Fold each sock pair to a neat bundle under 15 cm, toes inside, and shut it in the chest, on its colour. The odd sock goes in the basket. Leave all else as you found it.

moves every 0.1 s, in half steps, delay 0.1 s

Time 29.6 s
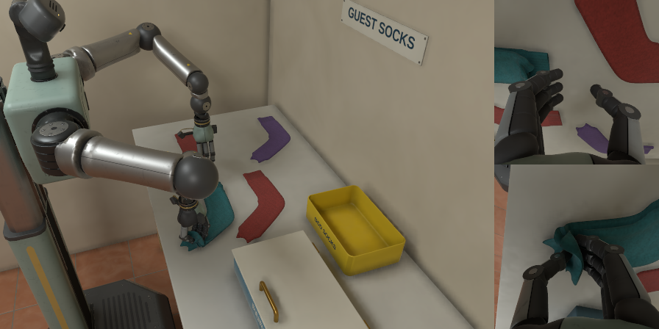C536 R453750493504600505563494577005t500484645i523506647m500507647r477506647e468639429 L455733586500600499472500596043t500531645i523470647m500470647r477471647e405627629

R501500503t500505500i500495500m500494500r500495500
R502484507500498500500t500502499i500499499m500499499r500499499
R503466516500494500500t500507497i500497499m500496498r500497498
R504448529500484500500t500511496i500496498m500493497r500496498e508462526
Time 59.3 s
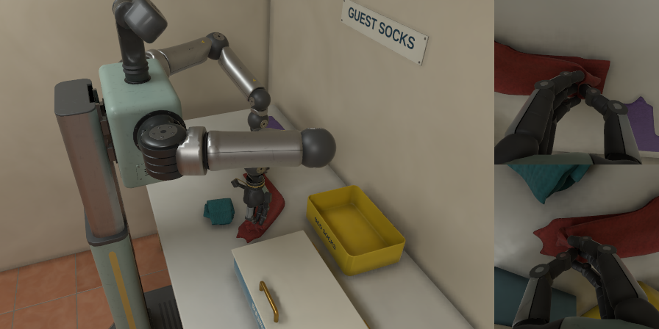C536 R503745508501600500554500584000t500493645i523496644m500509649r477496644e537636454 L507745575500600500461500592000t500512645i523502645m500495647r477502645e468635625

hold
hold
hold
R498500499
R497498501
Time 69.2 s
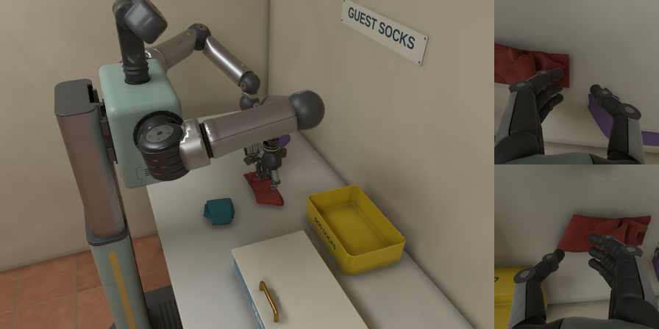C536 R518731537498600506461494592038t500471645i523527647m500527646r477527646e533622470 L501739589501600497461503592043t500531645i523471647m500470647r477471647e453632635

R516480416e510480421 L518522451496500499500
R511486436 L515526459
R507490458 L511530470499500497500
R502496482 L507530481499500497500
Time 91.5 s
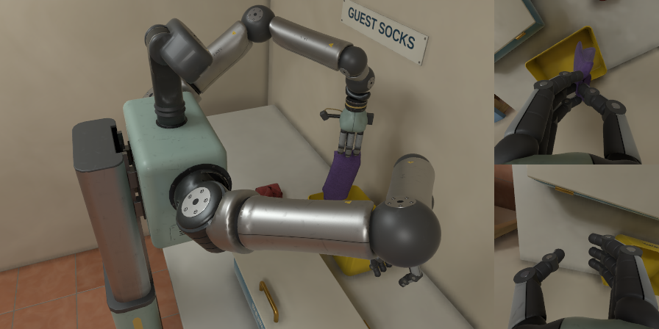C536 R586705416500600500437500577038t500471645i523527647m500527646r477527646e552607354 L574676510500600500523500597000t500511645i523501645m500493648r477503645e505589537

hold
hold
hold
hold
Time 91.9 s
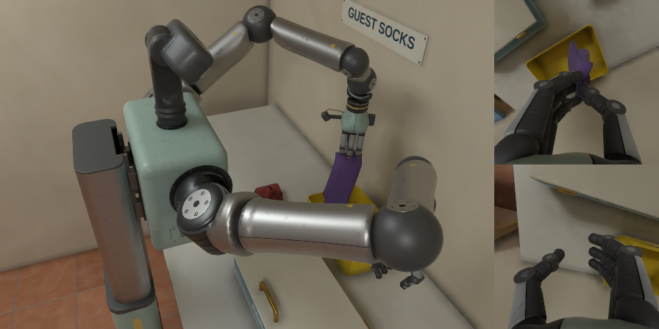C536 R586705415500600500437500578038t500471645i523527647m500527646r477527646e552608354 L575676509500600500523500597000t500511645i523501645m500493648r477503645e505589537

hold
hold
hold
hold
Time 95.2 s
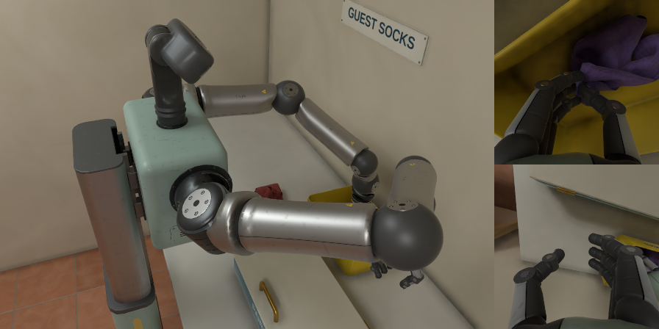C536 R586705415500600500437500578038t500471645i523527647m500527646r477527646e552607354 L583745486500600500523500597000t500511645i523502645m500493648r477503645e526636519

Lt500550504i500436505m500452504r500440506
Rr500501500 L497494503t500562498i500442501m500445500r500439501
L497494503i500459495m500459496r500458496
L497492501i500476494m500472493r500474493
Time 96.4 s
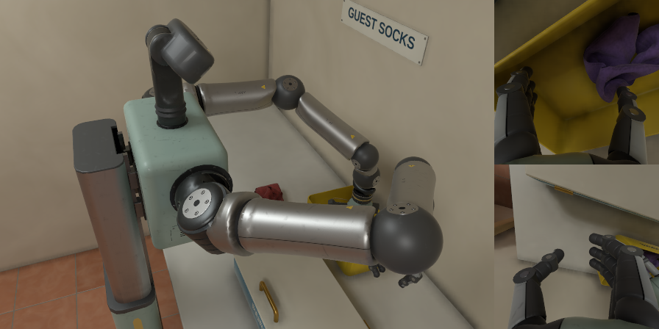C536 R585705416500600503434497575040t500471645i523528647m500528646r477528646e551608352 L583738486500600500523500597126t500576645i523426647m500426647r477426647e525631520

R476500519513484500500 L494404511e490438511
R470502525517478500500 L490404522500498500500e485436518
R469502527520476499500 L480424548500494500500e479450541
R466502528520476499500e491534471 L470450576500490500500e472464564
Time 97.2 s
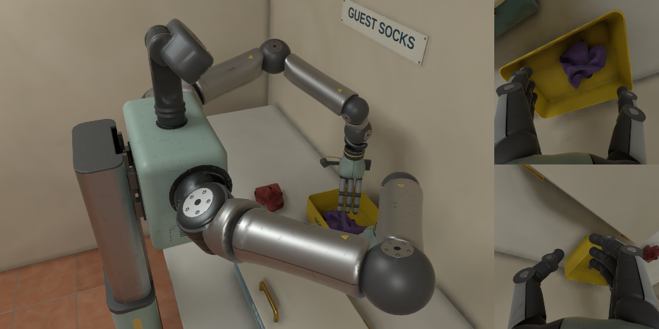C536 R574707427496596527415483549040t500471645i523528647m500528646r477528646e547617342 L576713506500600500514500599126t500576645i523426647m500426647r477426647e515612541

R466502528522474499500 L463498597500488500500
R466504530522474499500 L462500599500488500500
R466504530519474500500 L464498600502488501500e456494552
R466504530519474500500 L464498600502488501500e456492546
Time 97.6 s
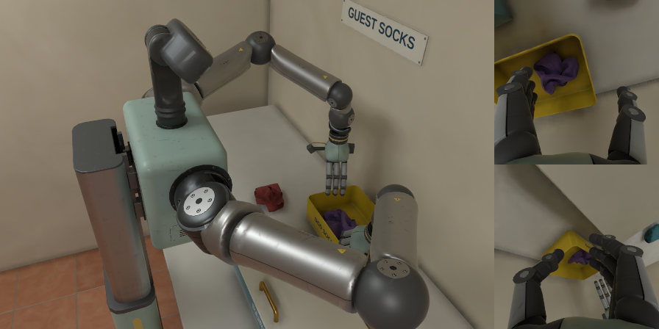C536 R567708433490591541407477528040t500471645i523528647m500528646r477528646e545621338 L568713528500600499505501600126t500576645i523426647m500426647r477426647e505612557

R466504530522474499500 L464498600500488500500
R466506530522474499500 L465498598500488500500
R466504530522474499500 L464498600500486500500
R466504530520474499500 L464500600500488500500
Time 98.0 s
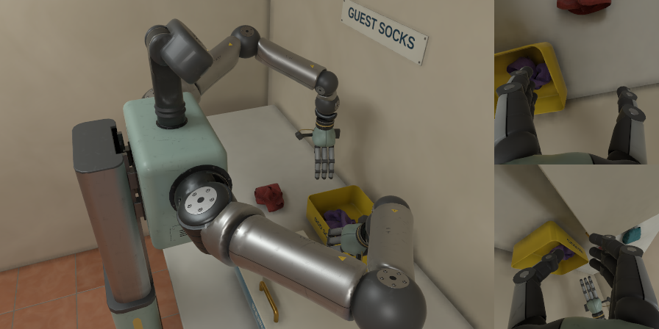C536 R559709440481584551403475506040t500471645i523528647m500528646r477528646e545625336 L560713549500600500496500600126t500576645i523426647m500426647r477426647e494612568

R468504529520476499500 L464500600500488500500e459502530
R471502526519478500500 L463498597502488501500
R473504522517480500500 L465496596502488501500
R475504523515480499500e514504516 L466498594500488500500e467522526
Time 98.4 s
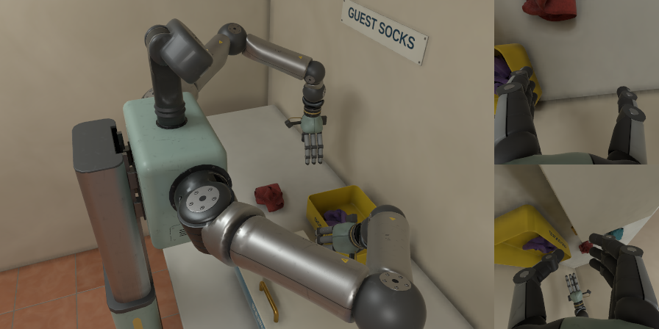C536 R552710447470575559405476482040t500471645i523528647m500528646r477528646e546628338 L552713573500600500485500599126t500576645i523426647m500426647r477426647e482613577

R479502518513484498500e514502516 L466498588500488500500e468524523
R484500514509488499500 L470500576500490500500e480514514
R486500510508490501500 L480498555501492498500
R489502507506492500500 L487496531
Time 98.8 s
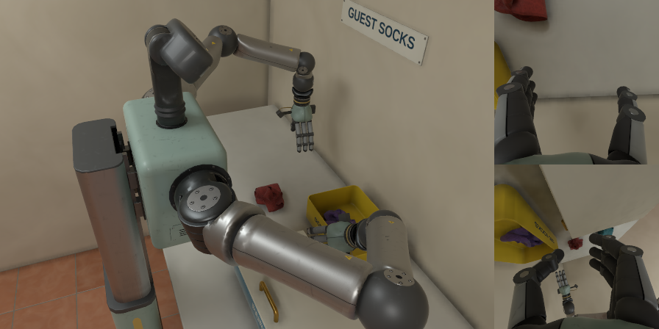C536 R548710451464570561407478471040t500471645i523528647m500528646r477528646e548629340 L546713590500600499478501598126t500576645i523426647m500426647r477426647e476616581

R492500504504496499500 L493498514502498501500
L497498503
hold
hold
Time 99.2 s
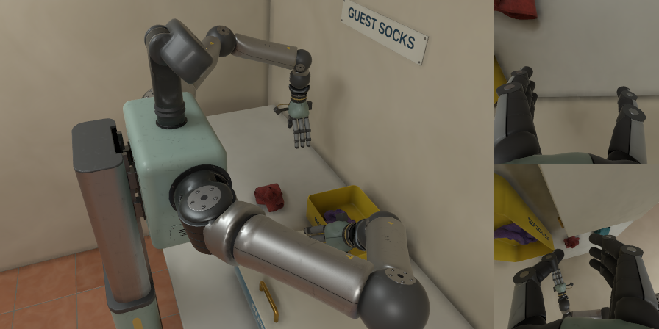C536 R547711452462568562408479467040t500471645i523528647m500528646r477528646e549629340 L544713594500600500476500597126t500576645i523426647m500426647r477426647e475616581

hold
hold
hold
L499498497
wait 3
B497498500
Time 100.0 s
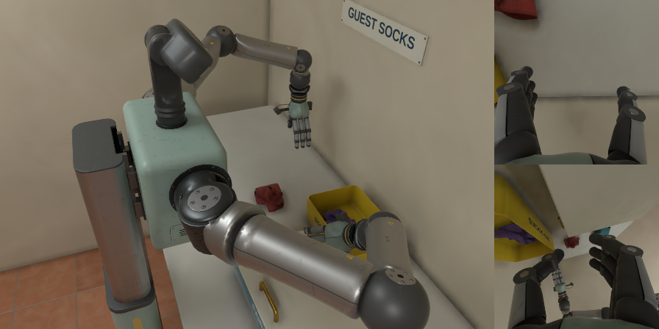C536 R547711452462568562408479467040t500471645i523528647m500528646r477528646e549629340 L544713594500600500476500597126t500576645i523426647m500426647r477426647e475616581

B490493499
B480484499
R495498492 B469476499
B461470499
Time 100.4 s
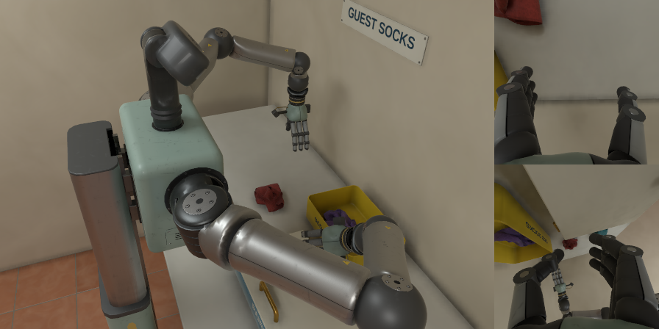C536 R543711447462569562408479467040t500471645i523528647m500528646r477528646e545629336 L541714589500600499476501597126t500576645i523426647m500426647r477426647e472616577

B454466499
B451463499
B450462498
B452464498
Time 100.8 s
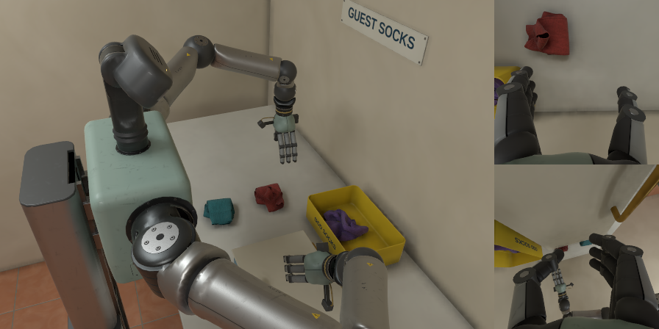C536 R529711424463568563408480467040t500471645i523528647m500528646r477528646e532629315 L527712566500600500476500597126t500576645i523426647m500426647r477426647e459616557

B456467499
B462472499
B471478499
L499500502 B482486499
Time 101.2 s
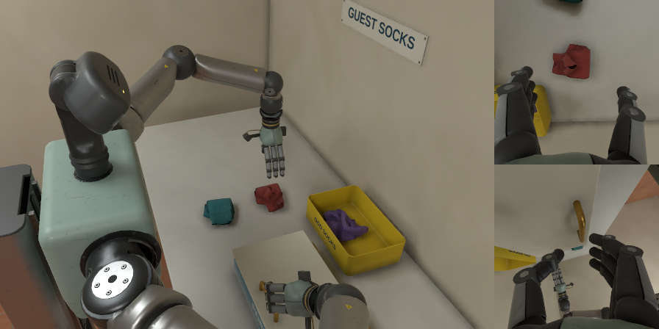C536 R516710403463568563408480468040t500471645i523528647m500528646r477528646e517629292 L514712545500600500477500597126t500576645i523426647m500426647r477426647e446616534

B492493500
hold
hold
hold
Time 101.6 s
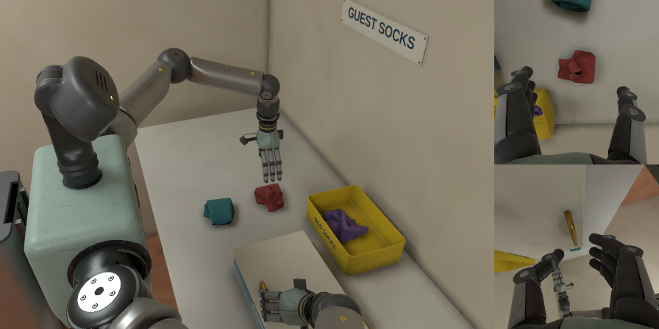C536 R515711402463568563408479468040t500471645i523528647m500528646r477528646e516629290 L514713543500600500477500597126t500576645i523426647m500426647r477426647e445616531

hold
hold
hold
hold
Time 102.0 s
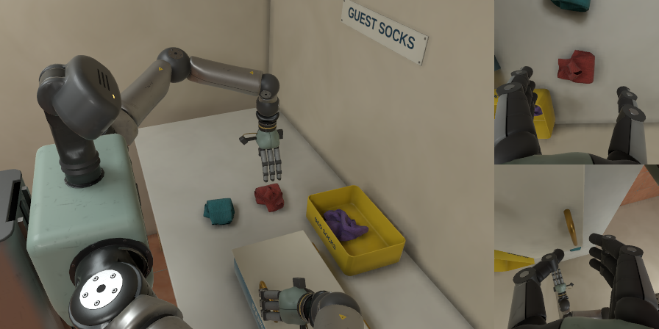C536 R514711402463568563408480468040t500471645i523528647m500528646r477528646e515629290 L513712543500600500477500597126t500576645i523426647m500426647r477426647e444616532

hold
hold
R496504505 L497508514
R494512511 L495520532
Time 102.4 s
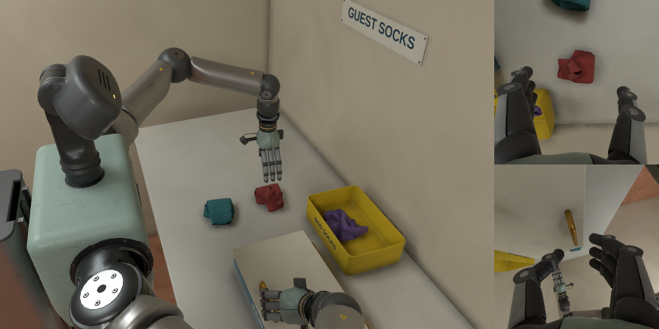C536 R515711402463568563408479468040t500471645i523528647m500528646r477528646e515629290 L514713544500600500477500597126t500576645i523426647m500426647r477426647e444616531

R493516514 L494536553
R493516519 L494550570e522548499
R493516519 L494556583e529560495
R491518518500498500500 L492560584e538566488
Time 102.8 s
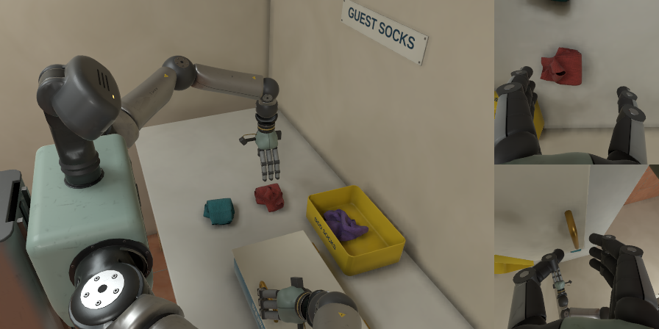C536 R513715406463568563408479468040t500471645i523528647m500528646r477528646e519631294 L512724559500600500477500597126t500576645i523426647m500426647r477426647e448625531

R492518516 L493558580e549568475
R493514513 L492558571e558572467
R490512509 L497554544
R490512509 L500550513
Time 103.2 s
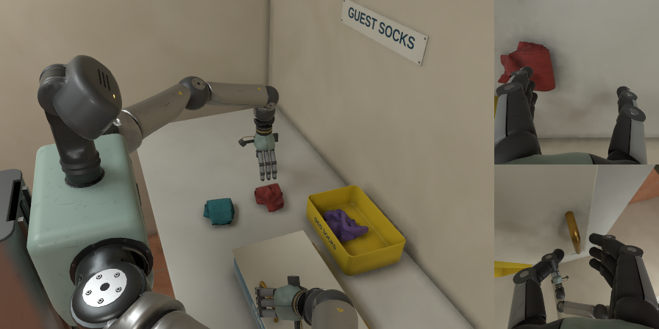C536 R512718409462568562408479467040t500471645i523528647m500528646r477528646e521633297 L511735574500600499477500597126t500576645i523426647m500426647r477426647e456636527

R490512509 L504536482
R492512510 L507524462
R493510508 L509510450
R493508508 L509502444
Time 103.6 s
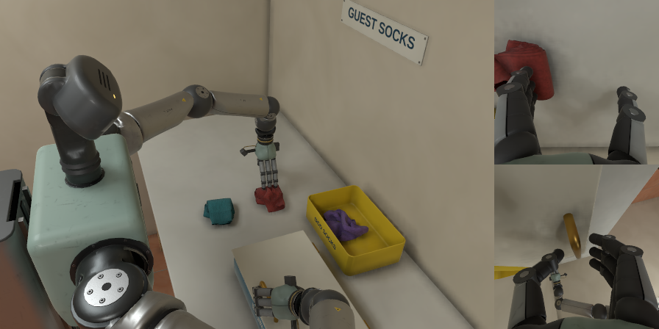C536 R511721412462568562408479467040t500471645i523528647m500528646r477528646e523635300 L513743568500600500477500597126t500576645i523426647m500426647r477426647e457641527

R494506506 L509496444
R494506504 L510498446
L510500446
L509500444
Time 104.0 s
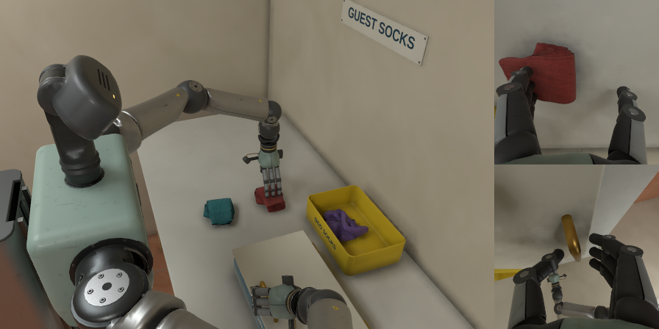C536 R510723413462568562408479467040t500471645i523528647m500528646r477528646e523636301 L516743556500600500477500597126t500576645i523426647m500426647r477426647e454640529

L508500446
L508502448
L507502456
L506500466
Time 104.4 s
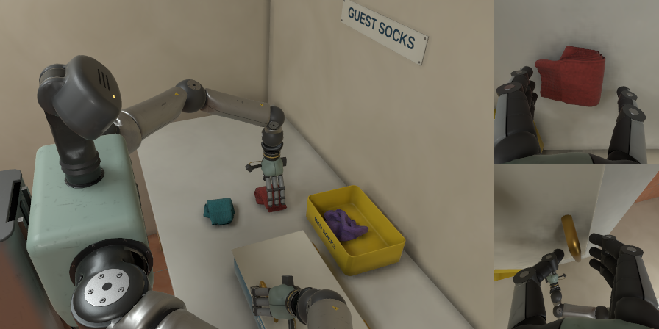C536 R510723413462568562408479467040t500471645i523528647m500528646r477528646e523636301 L518744547500600500477500597126t500576645i523426647m500426647r477426647e453639529

L503498480
hold
hold
hold
hold
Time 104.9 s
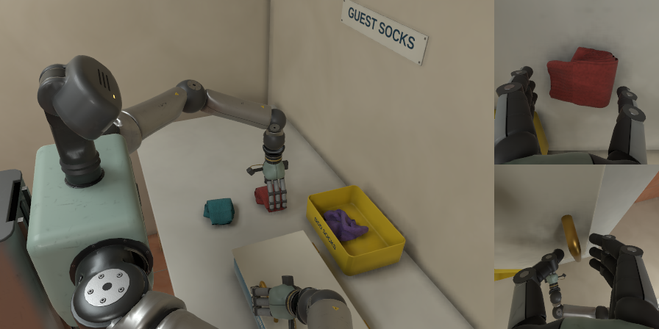C536 R510723413462568562408479467040t500471645i523528647m500528646r477528646e523635301 L519744543500600500477500597126t500576645i523426647m500426647r477426647e454639529

L496510501
L492520504
L491526507
L491526507
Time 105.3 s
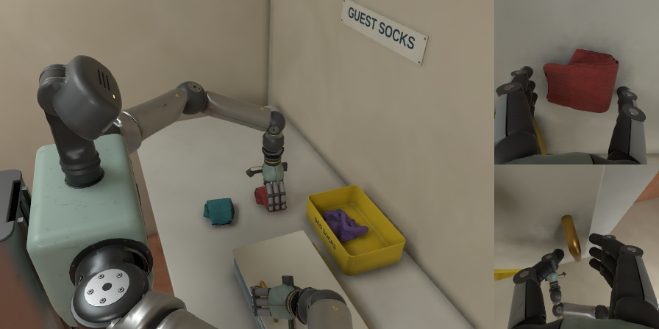C536 R510723413462568562408479467040t500471645i523528647m500528646r477528646e523635301 L518747544500600500477500597126t500576645i523426647m500426647r477426647e454641529

L492522506
L495512502
L496504501
hold
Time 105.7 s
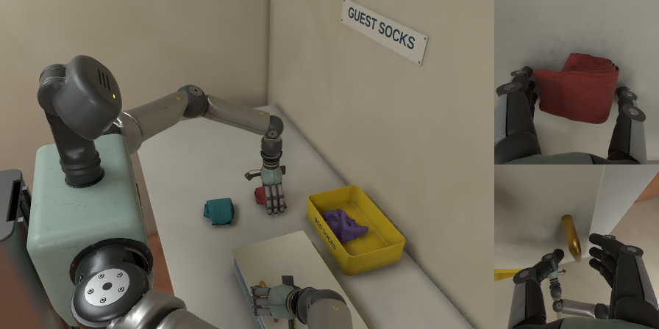C536 R510723413462568562408479467040t500471645i523528647m500528646r477528646e523635301 L517751545500600500477500597126t500576645i523426647m500426647r477426647e454644529

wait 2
Rt500503500i500496500m500497500r500497500 Lt500496500i500503500m500503500r500504500
Rt500504500i500495500m500495500r500495500 Lt500492500i500507500m500507500r500507500
Rt500504500i500495500 Lt500490500i500509500m500510500r500510500
Rt500504500i500495500m500496500r500496500 Lt500489500i500510500m500510500r500510500
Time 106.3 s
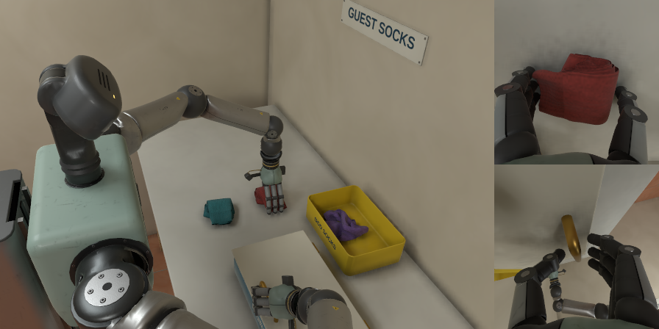C536 R510723413462568562408479467034t500473645i523524647m500525646r477525646e523635301 L517751546500600500477500597121t500570645i523432647m500432647r477432647e454644529

Rt500504500i500495500m500496500r500496500 Lt500491500i500510500m500510500r500510500
Rt500504500i500495500m500496500r500496500 Lt500492500i500511500m500510500r500510500
Rt500504500i500495500m500496500r500496500 Lt500493500i500510500m500511500r500511500
Rt500504500i500495500m500496500r500496500 Lt500493500i500511500m500511500r500511500
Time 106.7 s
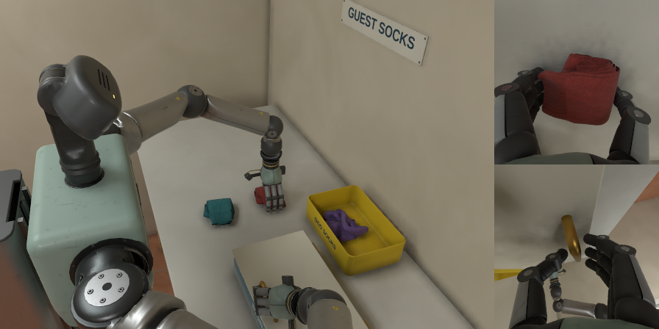C536 R510723413462568562408479467025t500477645i523519647m500520646r477520646e523635301 L517751546500600500477500597099t500561645i523444647m500444647r477444647e454644529

Rt500504500i500495500m500496500r500496500 Lt500493500i500511500m500511500r500511500
Rt500504500i500495500m500496500r500496500 Lt500492500i500511500m500511500r500511500
Rt500504500i500495500m500496500r500496500 Lt500491500i500511500m500511500r500512500
Rt500504500i500495500m500496500r500496500 Lt500490500i500511500m500511500r500512500
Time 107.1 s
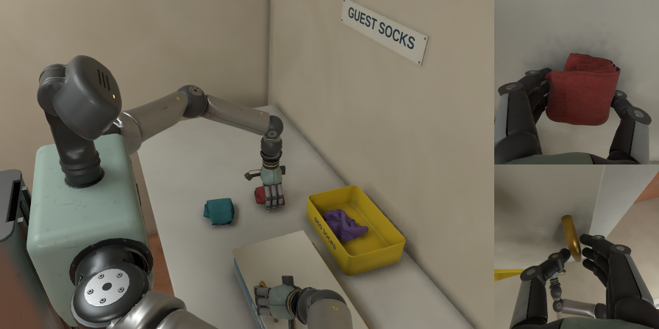C536 R510723413462568562408479467017t500482644i523513647m500516646r477516646e523635301 L517751546500600500477500597079t500553645i523456647m500457647r477458647e454644529

Rt500504500i500495500m500496500r500496500 Lt500490500i500512500m500512500r500512500
Rt500504500i500495500m500496500r500496500 Lt500490500i500512500m500512500r500512500
Rt500504500i500495500m500495500r500496500 Lt500490500i500512500m500512500r500511500
Rt500504500i500496500m500501500r500495500 Lt500490500i500506500m500506500r500506500
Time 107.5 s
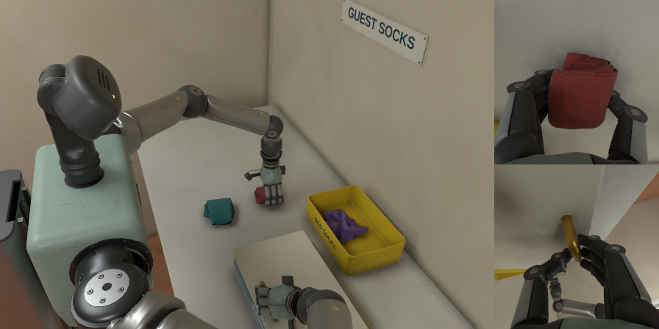C536 R510723413462568562408479467009t500486644i523507647m500512647r477511646e523635301 L517751545500600500477500597056t500543645i523469647m500470647r477471647e454644529

Rt500499500m500501500r500495500 Lt500489500i500506500m500506500r500504500
Rr500495500 Lt500488500
Rt500505498i500497499m500496499r500498499 Lt500487500
Rt500509497i500496498m500493498r500497498 Lt500496499i500503499m500504499r500504499
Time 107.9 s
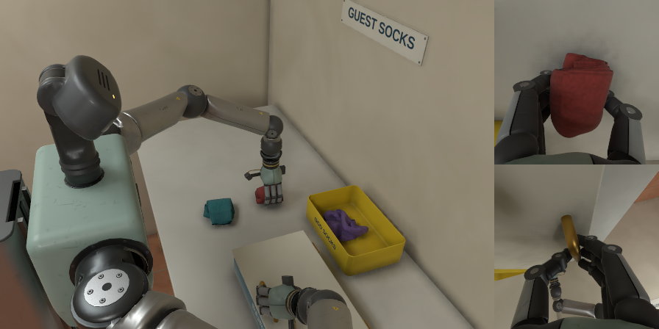C536 R510723413462568562408479467009t500486645i523504647m500512647r477508647e523635301 L517751546500600500477500597038t500532646i523476647m500476647r477476647e454644529

Rt500507498i500497499m500495499r500498498 Lt500491497i500508498m500508498r500509498
Rt500507498i500498499r500497498 Lt500487495i500511497m500511497r500512497
R500494500t500507497i500498499m500494498r500495498 Lt500487496
R502484501t500508497 Li500506499m500507499r500507499
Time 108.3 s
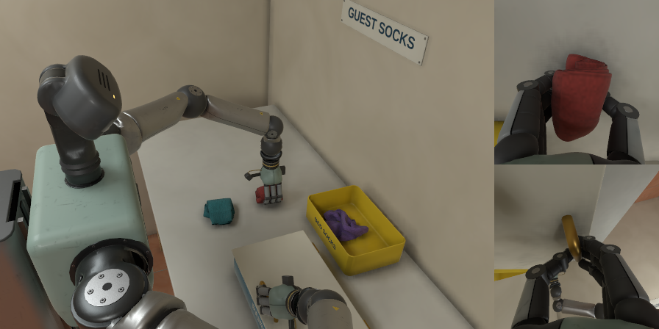C536 R510723413462568562408479467006t500488644i523501645m500512647r477509646e523635301 L517751546500600500477500597022t500523643i523485645m500484645r477485645e454644529

R506470502t500508496m500493497r500494497 Lt500496500i500503500r500504500
R509456503499500502500t500510496i500498499m500492497 Lt500499501i500501501m500503500r500502501
R517446506499502504500t500511495i500498499m500491496r500493497 Lt500500501
R525436509499502504500i500498499e501466504 Lt500500501m500502500
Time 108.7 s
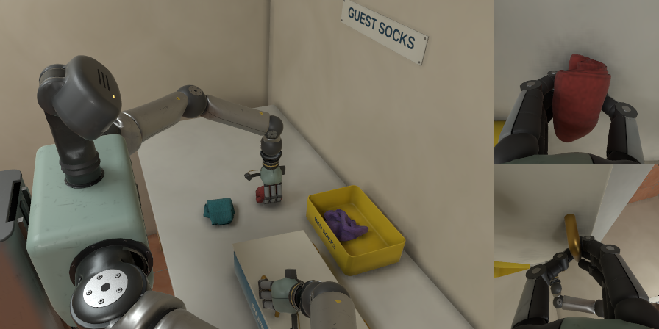C536 R512716414461568562408478467005t500489644i523499644m500512647r477509646e523633301 L517751545500600500477500597021t500523644i523486645m500485646r477486646e454644529

R530432511499500504500i500498499m500490496r500492497
R538430513498500506500t500512494 Lt500500501r500501500
R542434515498500506500 Lm500502500
R547438517497500508500 Li500500501
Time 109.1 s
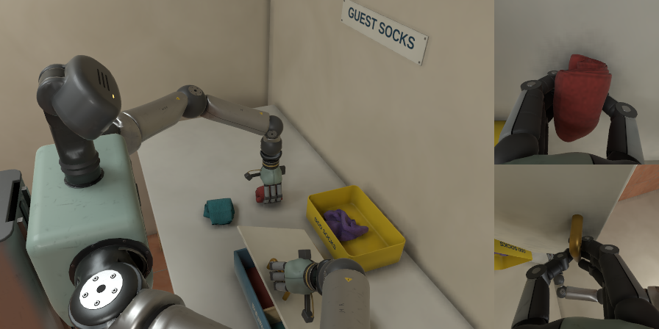C536 R518702416459567561409474467004t500489644i523497644m500511647r477509646e523627302 L517751545500600500477500597023t500525645i523486646m500484646r477486647e454644529

R551442518497500508500
R555446519497502508500
R558452521497502508500 Lr500502500
R560456521495500509500e517474553
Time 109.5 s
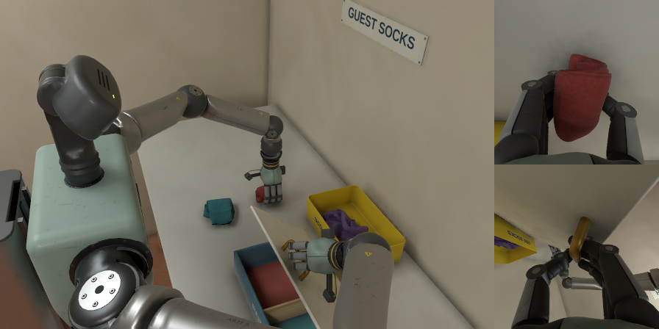C536 R531689421454565560411467468003t500489644i523497643m500509646r477508646e526621310 L517751545500600500477500597023t500525645i523485647m500484647r477486647e454643529

R562462522495500509500e517474559 L498490499
R566466523497502509500m500494497r500494498e517482567 L498474499
R566472523497502509500 L497454497i500501500
R564478523495500507500 L496438494m500502500
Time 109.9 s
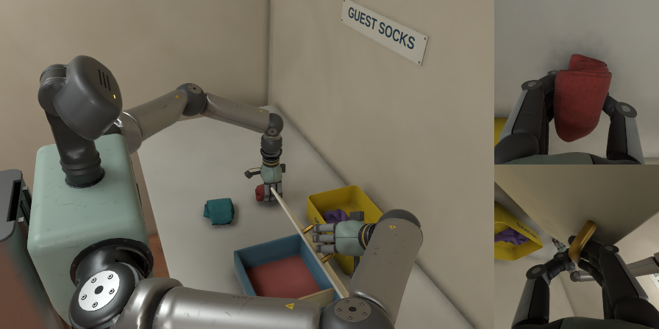C536 R544683425449563559414460469002t500489644i523497643m500508646r477507645e528617319 L517748546500600500477500597023t500526645i523485647m500485647r477486647e453642529

R557484520495500507500 L491434484500498500500
R547486517495500507500 L484438467
R537490511499500504500 L476448447501496498500e469470517
R523492506499500502500m500496499r500496500 L468460429501496498500m500502499e467476516
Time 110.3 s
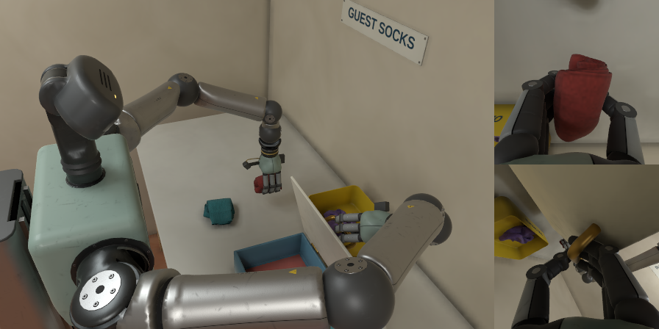C536 R557681430445561557417453470001t500489644i523497643m500508645r477506645e532616336 L515734539501600500475500597023t500526645i523486647m500485647r477487647e445634533

R512492502 L461468418501494498500e468486514
L462470415501494498500e475492510
L462474415501494498500e480492508
L464474415501494498500m500502500e490484503
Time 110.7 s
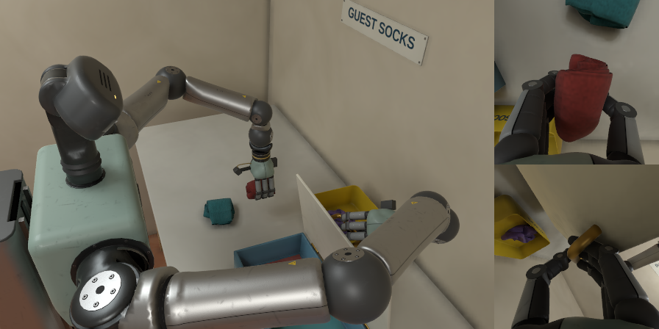C536 R558681430444561556417452470002t500488645i523497643m500508646r477506645e532616338 L508728524503600501472500596022t500526645i523486647m500486647r477487647e439632536

L461474418501494498500e496474499
Rt500514493r500498499 L463474419501496498500
L466478427499496497500i500501500
R498492499 L473482439499496497500
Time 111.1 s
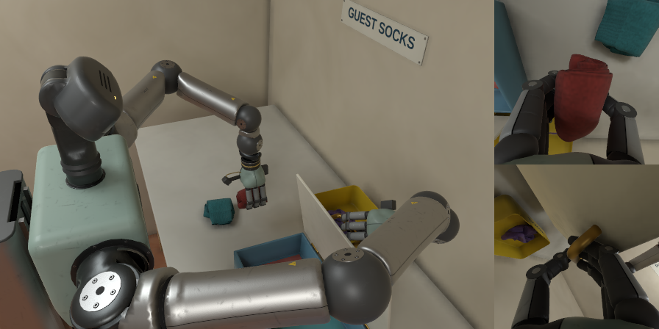C536 R558681430444561556417453470002t500488645i523497643m500507646r477506645e532616339 L501723506505600502468499595022t500526645i523486647m500486647r477487647e436627537

L480486461
L491492482
hold
Rr500499501
